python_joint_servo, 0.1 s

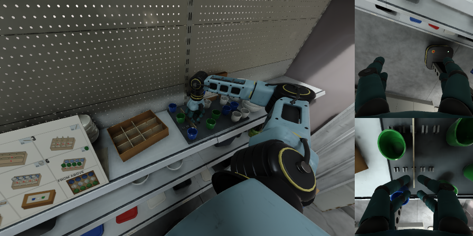R joints 113 88 -116 106 -90 87 -56, 407 -445 91, 0 0 -100, -28 -96 0, 13, tips 18 -14 131, 19 15 131, -19 14 131, -19 -15 131. L joints 128 103 -120 120 -93 100 -71, 342 440 124, 0 0 -100, 0 -100 0, 112, tips 19 66 131, 19 -66 131, -19 -66 131, -19 66 131. Torso joints 789. Base. Head -42 43. Camera 114 -55 544, 54 -49 -69, -67 -74 0
right.servo_j([1.976, 1.537, -2.030, 1.848, -1.578, 1.513, -0.974])
right.gripper.move(0.013)
right.move_thumb(0.018, -0.014, 0.131)
right.move_index(0.019, 0.015, 0.131)
right.move_middle(-0.019, 0.014, 0.131)
right.move_ring(-0.019, -0.015, 0.131)
left.servo_j([2.232, 1.804, -2.089, 2.094, -1.630, 1.754, -1.248])
left.gripper.move(0.112)
left.move_thumb(0.019, 0.066, 0.131)
left.move_index(0.019, -0.066, 0.131)
left.move_middle(-0.019, -0.066, 0.131)
left.move_ring(-0.019, 0.066, 0.131)
torso.move(0.789)
base.move(0.000, 0.000, 0.000)
head.move(-0.733, 0.756)

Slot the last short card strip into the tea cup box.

right.servo_j([1.974, 1.529, -2.030, 1.847, -1.576, 1.509, -0.968])
right.move_index(0.019, 0.014, 0.131)
right.move_ring(-0.019, -0.014, 0.132)
